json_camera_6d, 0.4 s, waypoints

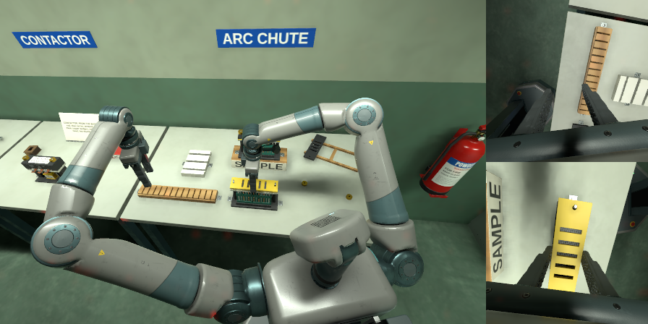R 47 90 994, 5 68 73, -14 73 -67, 58. L -346 53 861, 5 68 73, -17 -71 68, 60. Base. Camera 923, -6 -68 -73
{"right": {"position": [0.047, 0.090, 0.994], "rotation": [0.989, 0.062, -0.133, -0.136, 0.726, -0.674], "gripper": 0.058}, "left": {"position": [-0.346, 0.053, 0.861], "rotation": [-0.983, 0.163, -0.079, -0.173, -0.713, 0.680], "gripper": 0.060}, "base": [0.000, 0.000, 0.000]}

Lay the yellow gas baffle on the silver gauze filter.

{"right": {"position": [0.047, 0.095, 1.000], "rotation": [0.989, 0.063, -0.133, -0.136, 0.727, -0.673], "gripper": 0.049}, "left": {"position": [-0.346, 0.053, 0.861], "rotation": [-0.983, 0.163, -0.080, -0.173, -0.713, 0.679], "gripper": 0.060}, "base": [0.000, 0.000, 0.000]}
